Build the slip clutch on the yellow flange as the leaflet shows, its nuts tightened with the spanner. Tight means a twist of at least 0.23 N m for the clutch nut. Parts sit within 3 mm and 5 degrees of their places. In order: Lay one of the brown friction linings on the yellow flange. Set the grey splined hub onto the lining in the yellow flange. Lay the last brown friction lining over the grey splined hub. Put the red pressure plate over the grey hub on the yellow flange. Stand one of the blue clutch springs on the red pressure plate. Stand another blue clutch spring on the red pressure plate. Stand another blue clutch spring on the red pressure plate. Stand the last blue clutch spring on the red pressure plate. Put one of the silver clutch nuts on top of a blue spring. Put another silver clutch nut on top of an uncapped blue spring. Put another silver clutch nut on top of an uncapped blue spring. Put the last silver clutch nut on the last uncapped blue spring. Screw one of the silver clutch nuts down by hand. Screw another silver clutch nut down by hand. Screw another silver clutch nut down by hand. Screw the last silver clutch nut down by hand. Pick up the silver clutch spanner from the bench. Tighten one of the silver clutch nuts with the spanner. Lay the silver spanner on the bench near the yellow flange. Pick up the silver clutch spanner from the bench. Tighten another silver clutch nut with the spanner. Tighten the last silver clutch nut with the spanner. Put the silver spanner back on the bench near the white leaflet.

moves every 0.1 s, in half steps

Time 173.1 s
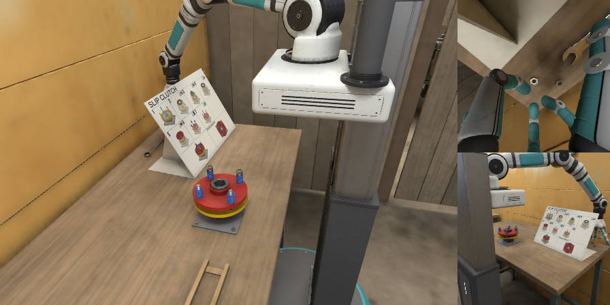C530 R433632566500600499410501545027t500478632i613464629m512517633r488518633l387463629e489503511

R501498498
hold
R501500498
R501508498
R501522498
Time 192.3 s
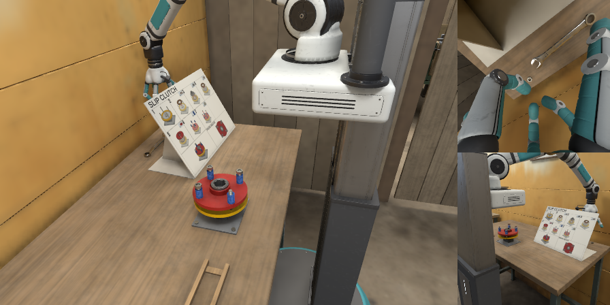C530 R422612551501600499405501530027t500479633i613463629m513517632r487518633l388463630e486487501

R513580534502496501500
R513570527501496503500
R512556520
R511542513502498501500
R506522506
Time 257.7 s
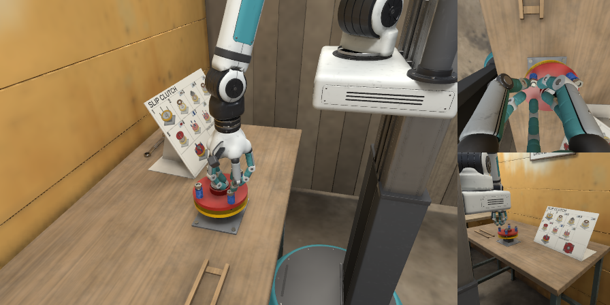C530 R496608403500600500460500591030t500477647i522493647m513519646r486518646l478493647e533454424

R507488517500400500500
R508492518500402500500
R509494521500402500500
R509494521500402500500
R507494520500400500500
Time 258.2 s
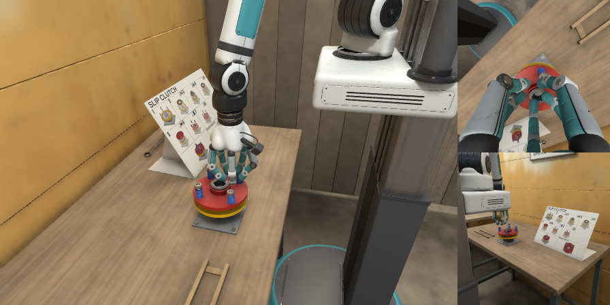C530 R498607408500600500403500522030t500477647i522493647m513519646r486518646l478493647e535451427

R507496520500400500500
R509498521500402500500
R509498521500402500500
R509498521500400500500
R508498523500400500500
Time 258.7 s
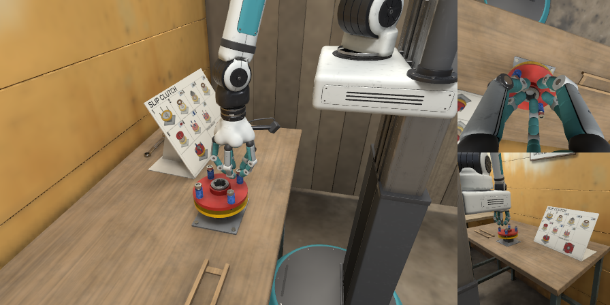C530 R499607413500600500424500435030t500477647i522493647m513519646r486518647l478493647e535450430

R506498522500402500500
R507498520500402500500
R509500521500400500500
R509502521502400501500
R507502520502402501500
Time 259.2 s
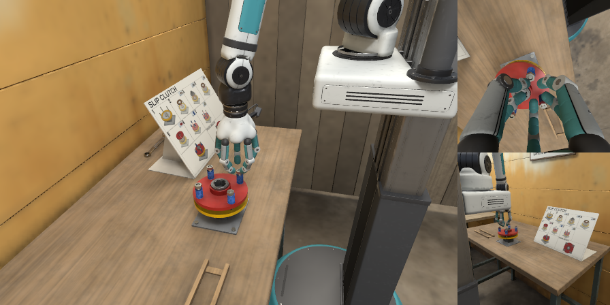C530 R501607418500600500508500400030t500477647i522493647m513519646r486518647l478493647e535449432

R508504518500402500500
R508506518500402500500
R508510518500402500500
R506512515500400500500
R504516509500398500500
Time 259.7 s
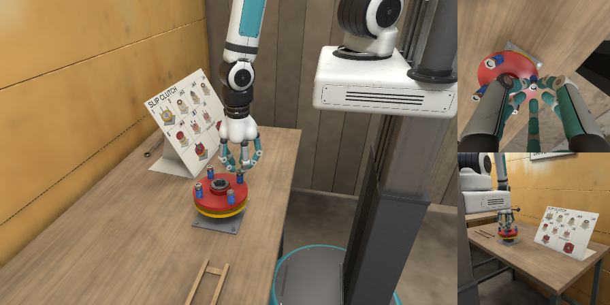C530 R502610423500600500585500447030t500477647i522493647m513519646r486518647l478493647e533450434

R503518504500400500500
R504518502500406500500
R502514501499416502500
R502508501499450502500
R504502502500484500500
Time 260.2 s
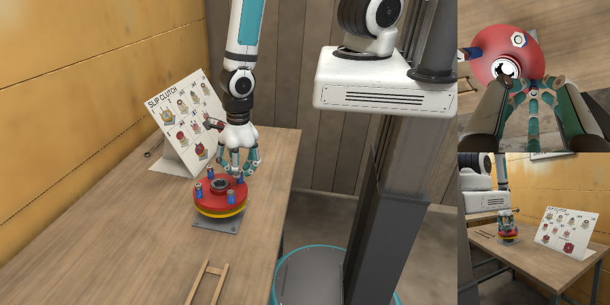C530 R502614423500600500599500512030t500477647i522493647m513519646r486518647l478493647e529453433

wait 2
Rt500502500i498501500m499499500r501499500l502500500
Rt500505500i495502500m497496500r503496500l505501500
Ri494502500
Rt500505500i494501500m497496500r503496500l505502500
Rt500505500i494502500m497496500r503496500l505502500
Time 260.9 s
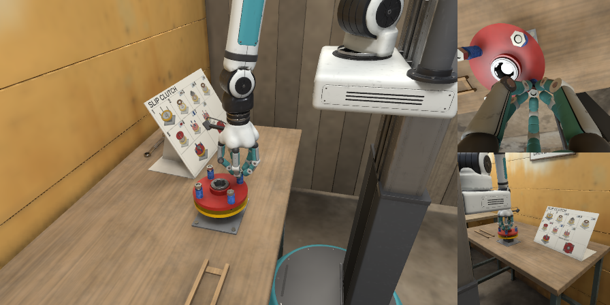C530 R502614423500600500599500512020t500482647i516495647m510515647r489514647l483494647e529454433

Rt500505500i494502500m497496500r503496500l505502500
Rt500505500i499500499m497496500r503496500l505502500
Rt500501499i497501498m499499499r501499499l502501499
Rt500503498i493502496m497496497r503496497l505501497
hold
R502498501500506500500m498496498
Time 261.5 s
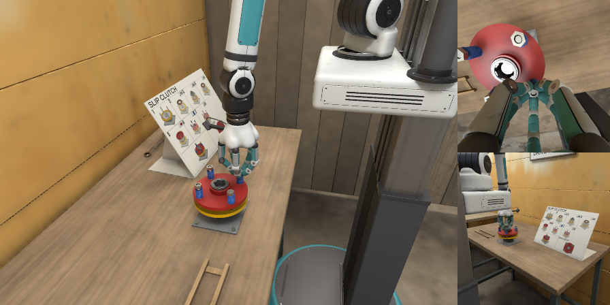C530 R502614423500600500599500511015t500484647i515495647m509513647r491512647l486495647e529454433

R502498501500542500500r502497498
R504498502500582500500
R504498502499600502500
R504498502499604502500
R502498501500604500500
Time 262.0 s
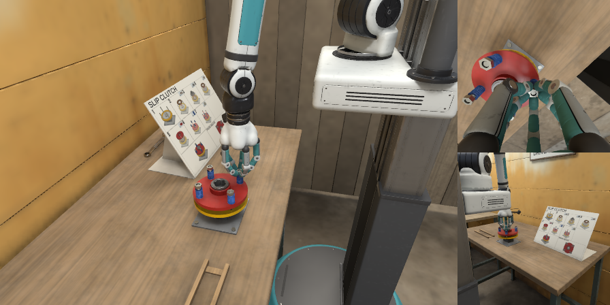C530 R502614423500600500577500437015t500484647i515495647m509513647r491512647l485495647e529453433

R502498501500604500500
R502498501500602500500
R504498502500602500500
R504498502500604500500
R504498502500604500500i495503497
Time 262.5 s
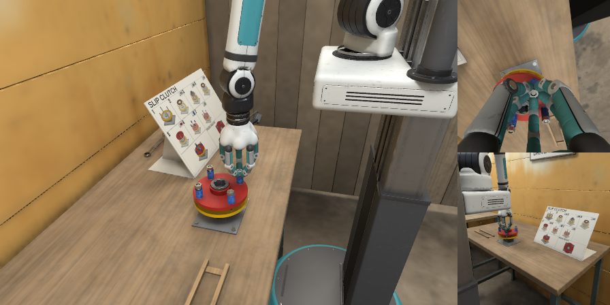C530 R502614423500600500491500400015t500485647i515495647m509513647r491513647l485496647e529454433

R504498502500604500500
R504498502500604500500
R504498502500604500500
R504498502500604500500
R504498502500604500500l506499498
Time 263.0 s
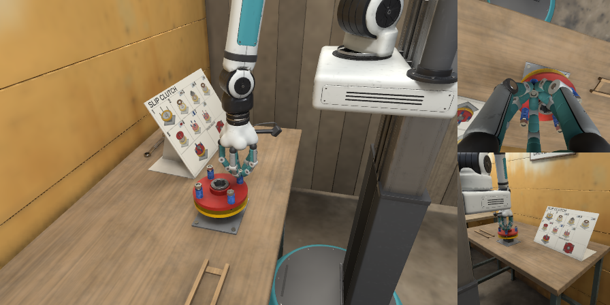C530 R502614423500600500412500452015t500485647i515496647m509513647r491513647l485496647e529454433

R504498502499604502500
R504498502499602502500
R504498502500602500500
R502498501500604500500m497496497r502496498l505501497
R502498501500604500500
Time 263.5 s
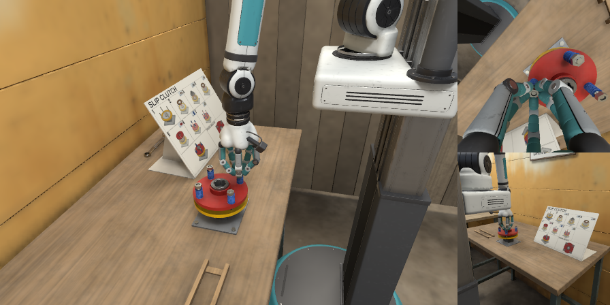C530 R502614423500600500411500545015t500485647i515496647m509513647r491512647l486495647e529454433

R504498502500604500500
R504498502500604500500
R504498502500604500500
R504498502500604500500
R504498502500602500500
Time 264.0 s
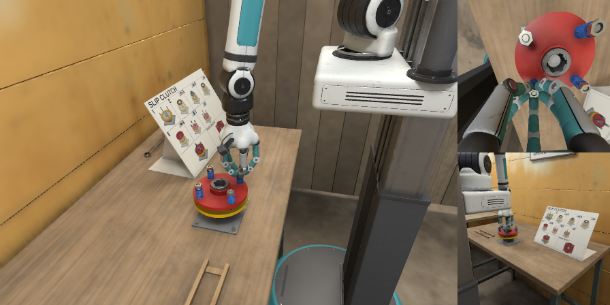C530 R502614423500600500488500599015t500485647i515495647m509513646r491512646l486495647e529454433

R504498502500602500500
R504498502500604500500i494502498l504502498
R504498502502604501500
R504498502502604501500
R504498502499594502500
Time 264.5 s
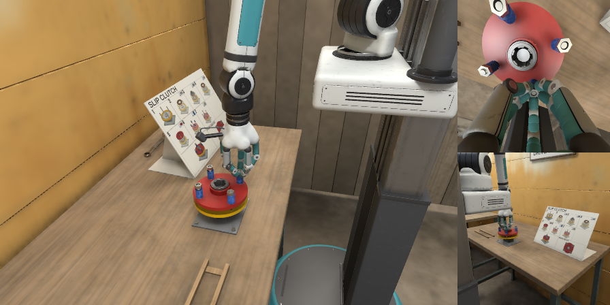C530 R502614423500600500575500566015t500485647i515495648m509513646r491512646l486495647e529454433

R504498502499556502500
R504498502500518500500
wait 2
Rt500502499i496502498m499497499r502499499l503501499
Rt500501500i499501500m500499500r501500500l501500500
Rt500499500i501500500m500501500r499500500l499500500
Rm500501500r499501500
Rt500499500m501501500
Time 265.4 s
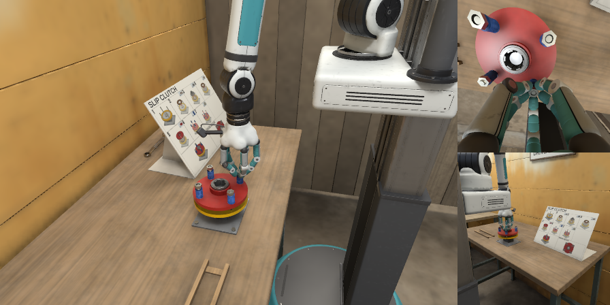C530 R502614423500600500584500554018t500483647i517494648m510514647r490513647l485495647e529454433

Rt500499500i501500500m501501500l499500500
Rt500496500i503499500m502503500r498503500l497499500
Rt500496499i504499499l497499500
Rt500498500m501501500l496499500
hold
R502498501500490500500t500501500i500500499l499500499
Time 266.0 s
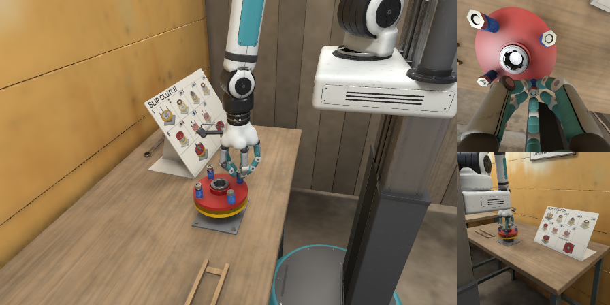C530 R502614423500600500584500555023t500480647i520493647m511516647r488515647l481494647e529454433

R502498501500452500500
R502498501500416500500
R502498501500400500500
R502498501500396500500
R502498501500396500500
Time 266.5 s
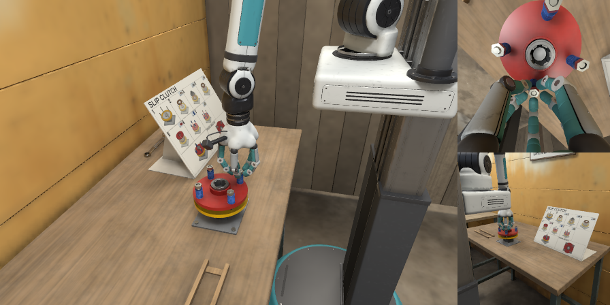C530 R502614423500600501517499598023t500480647i519494647m511516647r488516647l481494646e529454433

R504498502500398500500
R504498502498398499500
R502498501498396499500
R502498501500396500500
R502500501500396500500
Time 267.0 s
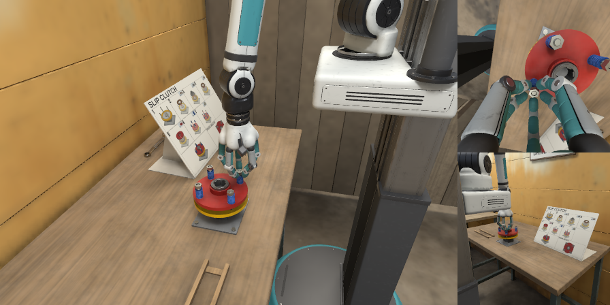C530 R502614423500600500428500570023t500480647i519494647m511516647r488516647l481494646e529454433

R502500501500396500500
R503498504500398500500
R504498502500398500500
R502498501498396499500
R502498501498396499500
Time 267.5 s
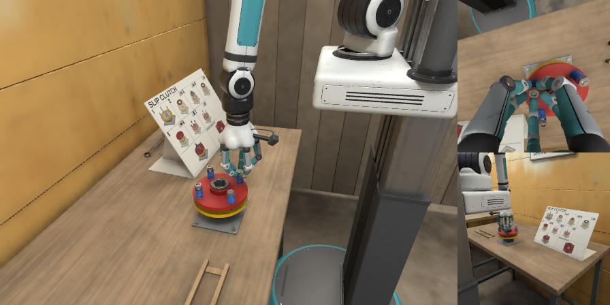C530 R502614423500600500402500480023t500480647i519494647m511516647r488516647l481494646e529454433

R504498502500396500500
R504498502500396500500
R502498501500396500500
R502498501499398502500
R502498501499398502500
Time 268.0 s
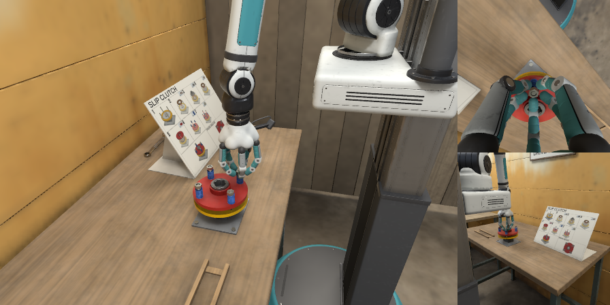C530 R502614423500600500462500408023t500480647i519494647m511516647r488516647l481494646e529454433

R504498502500396500500
R504498502500396500500
R502498501500396500500
R502498501500396500500
R502498501500396500500
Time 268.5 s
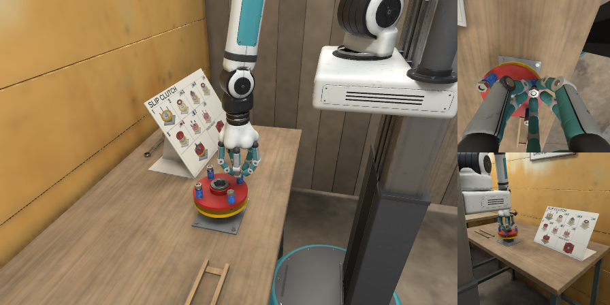C530 R502614423500600500555500417023t500480647i519494647m511516647r488516647l481494646e529454433

R504500502500398500500
R504500502500398500500
R502498501500396500500
R502498501499396502500
R502498501499410502500
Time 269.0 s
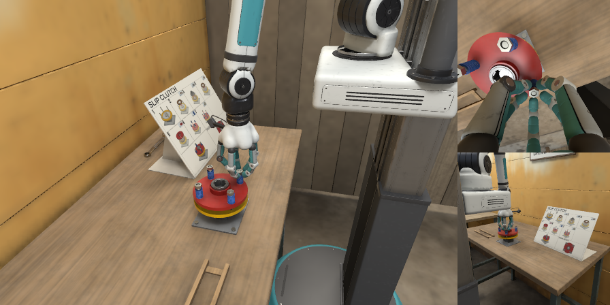C530 R502614423500600500600500498023t500480647i519494647m511516647r488516647l481494646e529454433

R504498502500448500500
hold
hold
Rt500501500i499500500r501500500
Rt500504500i496501500m498497500r503497500l503501500
Rt500505500i495502500m497496500r503496500l504501500
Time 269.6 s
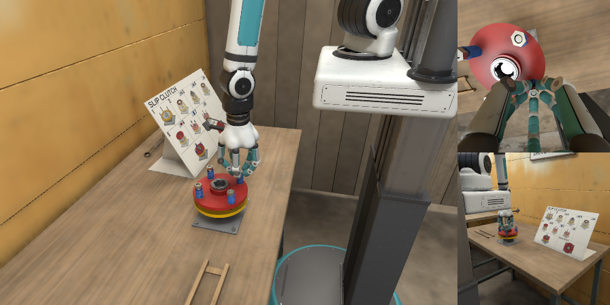C530 R502614423500600500599500512020t500482647i518494647m511515647r489515647l482494646e529454433

Rt500505500i495502500m497496500r503496500
Rt500500499i495502500m497496500r503496500l504501500
Ri495502500m497495500r500499500l501500500
Rt500504498i496501498m498496498r503496498l504501498
Rt500506498i496501497m498497497
hold
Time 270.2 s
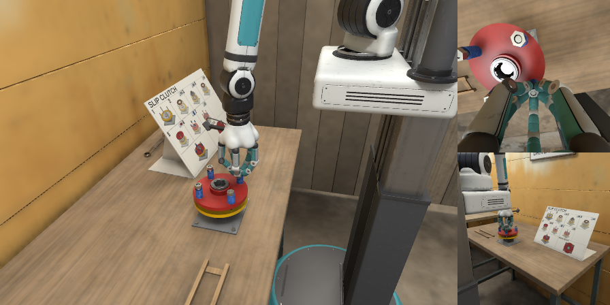C530 R502614423500600500599500512014t500484647i514495647m509512647r491512647l484495647e529454433

R502498501500530500500t500504499
R504498502500574500500
R504498502500598500500m497497498r501496497
R504498502500602500500
R502498501500604500500
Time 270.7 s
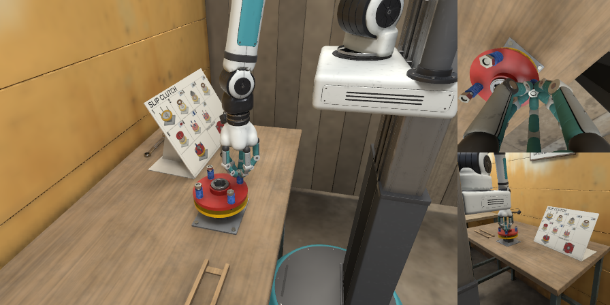C530 R502614423500600500581500442014t500484647i514495647m509512646r491513647l484495647e529454433

R502498501500604500500
R502498501500604500500
R504498502500604500500
R504498502500602500500
R504498502500602500500
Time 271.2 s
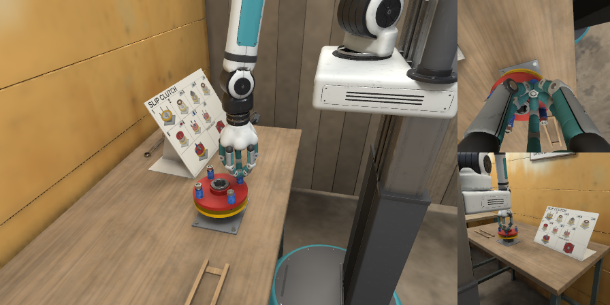C530 R502614423500600500497500400014t500485647i514495647m509512646r491513647l484495647e529454433

R504498502500604500500
R504498502500604500500
R504498502500604500500i497502498m497498498r501495498l505499498
R504498502500604500500
R504498502500604500500
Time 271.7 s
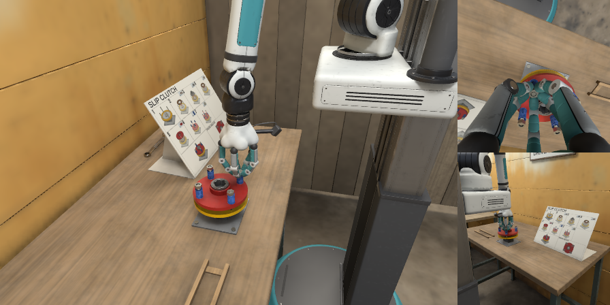C530 R502615423500600500415500447015t500485647i514496646m508513646r491513647l484494647e529454433

R501498503500604500500
R501498503500602500500i498500499l505502498
R504498502500602500500
R504498502500604500500l504503498
R504498502500604500500
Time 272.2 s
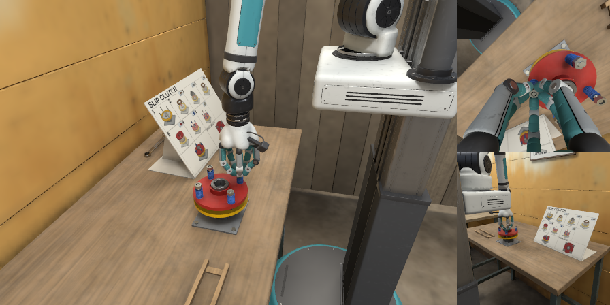C530 R502615423500600500408500540015t500485647i514496646m509513647r491513647l485494647e529454433

R504498502500604500500
R504498502500604500500
R504498502500604500500
R504498502500604500500l503503498
R504498502502604501500
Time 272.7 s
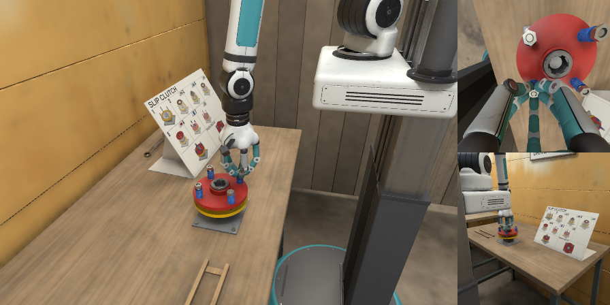C530 R502615423500600500482500598015t500485647i514495646m509512647r491513647l485495647e529454433

R504498502502604501500
R504498502500602500500
R504498502499602502500
R504498502500604500500
R504498502500602500500
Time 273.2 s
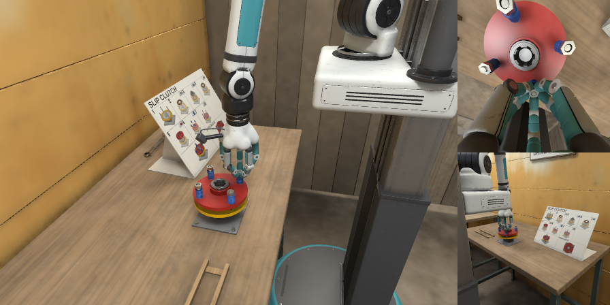C530 R502615423500600500571500570015t500485647i514495646m509512646r491513647l485495647e529454433

R504498502500568500500
R504498502500526500500
R504498502500506500500
hold
Rm498498499
Rt500501499i499501499m499499499r500498499l501501499
Rt500499500i501500500m500501500r500501500l499500500
Rm500501500
Rt500499500m500501500r499501500l499500500
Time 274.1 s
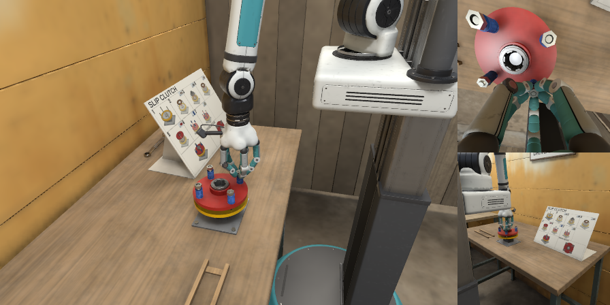C530 R502615423500600500584500554017t500483647i516495647m509513647r491514647l483494647e529454433

Rt500499500i501500500m501501500r499501500l499500500
Rt500498500i502499500m502502500r498502500l498499500
Rt500496500i503499500m502503500r498502500l497499500
Rt500497500
Rl499500500
R502498501500496500500t500500499
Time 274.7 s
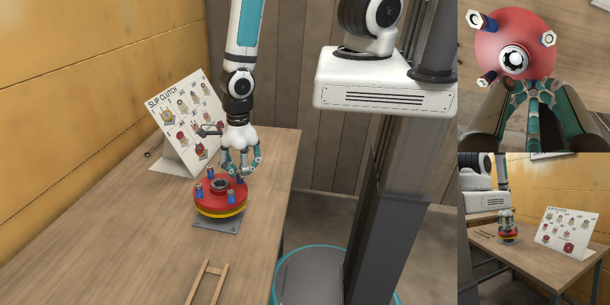C530 R502615423500600500584500554024t500479647i518494647m511516646r489516647l481494647e529454433

R502498501500464500500
R502498501500424500500
R502498501499402502500
R504498502499398502500
R504498502500398500500
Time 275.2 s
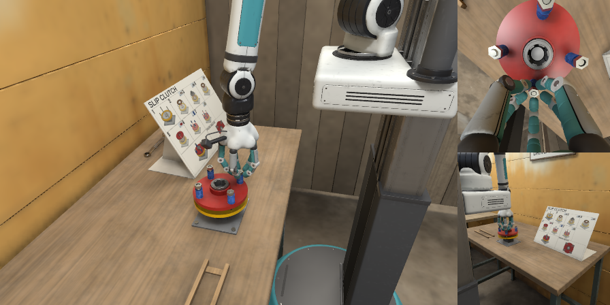C530 R502615423500600500524500597024t500480646i519494647m511516647r489516647l481494647e529454433

R502498501500396500500
R502498501500396500500
R504498502500398500500
R504498502500398500500
R502498501500396500500
